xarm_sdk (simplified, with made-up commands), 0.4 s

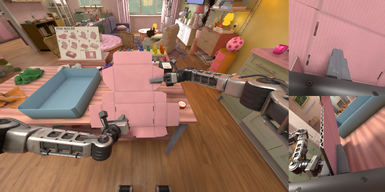R 554 -40 1004, -9 99 -12, 86 1 -52, 2. L 405 115 872, 86 -10 -49, -2 -99 17, 0. Base. Head 0 45. Camera 121 0 1317, 71 0 -71, 0 -100 0
right.set_servo_cartesian([554.2, -40.1, 1003.9, -103.2, -58.0, 16.5])
right.set_gripper_position(18)
left.set_servo_cartesian([405.3, 115.5, 872.5, 160.9, -58.6, 15.3])
left.set_gripper_position(0)
base.move(0.0, 0.0, 0.0)
head.move(0.0, 45.1)

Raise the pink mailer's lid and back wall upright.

right.set_servo_cartesian([559.1, -40.3, 1001.2, -102.9, -57.6, 16.2])
right.set_gripper_position(0)
left.set_servo_cartesian([458.2, 95.5, 885.0, 163.9, -59.7, 15.1])
head.move(0.1, 45.1)
